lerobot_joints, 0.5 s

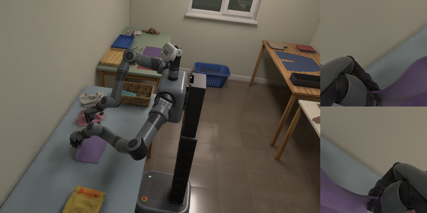R joints 103 26 -126 100 38 -51 132, 596 52 921, 14 4 -99, 99 -1 14, 0, tips 17 43 122, 24 52 125, 6 42 122, -13 47 121. L joints 20 73 -46 114 24 -43 67, 582 279 919, 13 -8 -99, -99 0 -13, 0, tips 16 -37 125, 24 -52 125, 6 -52 126, -13 -47 121. Torso joints 711. Base. Camera -18 1423 2098, 7 -82 -57, -98 -15 9
{"right_j1.pos": 102.7, "right_j2.pos": 25.7, "right_j3.pos": -125.6, "right_j4.pos": 99.8, "right_j5.pos": 37.6, "right_j6.pos": -51.2, "right_j7.pos": 132.0, "right_grip.pos": 0, "right_thumb_x.pos": 16.8, "right_thumb_y.pos": 43.0, "right_thumb_z.pos": 122.3, "right_index_x.pos": 23.9, "right_index_y.pos": 52.3, "right_index_z.pos": 125.5, "right_middle_x.pos": 5.6, "right_middle_y.pos": 41.6, "right_middle_z.pos": 121.9, "right_ring_x.pos": -12.6, "right_ring_y.pos": 47.1, "right_ring_z.pos": 121.1, "left_j1.pos": 20.3, "left_j2.pos": 72.8, "left_j3.pos": -46.5, "left_j4.pos": 114.3, "left_j5.pos": 24.5, "left_j6.pos": -43.1, "left_j7.pos": 67.1, "left_grip.pos": 0, "left_thumb_x.pos": 16.5, "left_thumb_y.pos": -37.3, "left_thumb_z.pos": 125.1, "left_index_x.pos": 23.9, "left_index_y.pos": -52.4, "left_index_z.pos": 125.5, "left_middle_x.pos": 5.6, "left_middle_y.pos": -52.4, "left_middle_z.pos": 126.1, "left_ring_x.pos": -12.6, "left_ring_y.pos": -47.1, "left_ring_z.pos": 120.8, "t1.pos": 711.3, "forward.pos": 0.0, "left.pos": 0.0, "turn_left.pos": 0.0}

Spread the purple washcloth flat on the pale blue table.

{"right_j1.pos": 93.0, "right_j2.pos": 24.6, "right_j3.pos": -125.1, "right_j4.pos": 107.0, "right_j5.pos": 15.7, "right_j6.pos": -76.4, "right_j7.pos": 142.3, "right_grip.pos": 0, "right_thumb_x.pos": 20.9, "right_thumb_y.pos": 68.1, "right_thumb_z.pos": 109.2, "right_index_x.pos": 21.9, "right_index_y.pos": 31.8, "right_index_z.pos": 116.3, "right_middle_x.pos": 5.6, "right_middle_y.pos": 38.9, "right_middle_z.pos": 120.0, "right_ring_x.pos": -13.0, "right_ring_y.pos": 47.0, "right_ring_z.pos": 121.1, "left_j1.pos": -5.6, "left_j2.pos": 67.0, "left_j3.pos": -34.8, "left_j4.pos": 117.7, "left_j5.pos": -20.4, "left_j6.pos": -35.4, "left_j7.pos": 88.3, "left_grip.pos": 0, "left_thumb_x.pos": 21.7, "left_thumb_y.pos": -73.6, "left_thumb_z.pos": 108.3, "left_index_x.pos": 22.1, "left_index_y.pos": -32.0, "left_index_z.pos": 116.9, "left_middle_x.pos": 5.6, "left_middle_y.pos": -41.3, "left_middle_z.pos": 120.2, "left_ring_x.pos": -12.4, "left_ring_y.pos": -47.1, "left_ring_z.pos": 120.8, "t1.pos": 708.2, "forward.pos": -0.1, "left.pos": 0.0, "turn_left.pos": 0.0}
